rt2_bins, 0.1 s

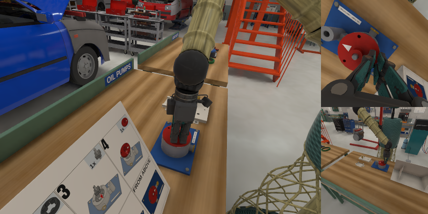R 604 5 99, 0 1 -100, -13 99 1, 8. Base. Camera 633 423 477, 8 -83 -55, -99 -14 8

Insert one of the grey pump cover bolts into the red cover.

0 128 128 127 128 128 128 255 128 128 128
